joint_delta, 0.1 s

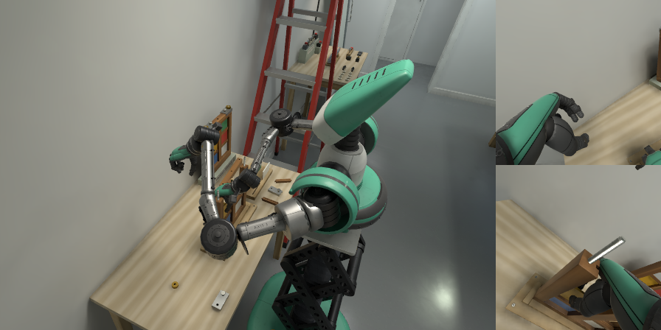R joints 80 12 -102 105 38 -85 100, 403 84 201, 0 -1 -100, 100 1 0, 17, tips 15 30 125, 23 63 126, 6 62 126, -10 40 65, -22 39 59. L joints 72 46 -54 110 53 -93 51, 516 158 411, 0 0 -100, -100 0 0, 30, tips 15 -24 124, 23 -70 125, 6 -69 125, -10 -40 66, -21 -39 60. Torso joints 365. Base. Camera -33 886 1158, 30 -72 -62, -90 -43 5

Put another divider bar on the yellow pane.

R501500502501502499499501t500500500i500500500m500499500r500500501l500500500 Lt500500500m500500500r500500499l500500500 B500500500
